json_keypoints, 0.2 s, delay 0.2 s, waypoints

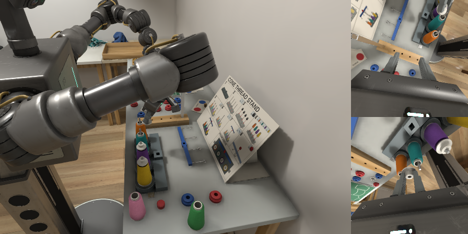R 369 29 190, -34 25 -91, -58 -81 0, 21. L 439 232 243, 2 -43 -90, -100 -6 0, 52. Base. Camera 291 -661 675, 22 79 -57, 96 -27 1
{"right": {"points": [408.9, -0.7, 298.8, 380.3, 45.3, 189.8, 356.8, 12.2, 189.6]}, "left": {"points": [436.2, 283.3, 351.4, 402.9, 230.0, 243.0, 475.2, 234.5, 242.7]}, "base": [0.0, 0.0, 0.000]}

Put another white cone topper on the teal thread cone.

{"right": {"points": [376.6, -16.5, 292.3, 340.9, 21.3, 183.7, 329.3, 5.0, 183.7]}, "left": {"points": [436.4, 282.8, 351.8, 403.5, 230.2, 243.0, 475.8, 235.2, 242.7]}, "base": [0.0, 0.0, 0.001]}
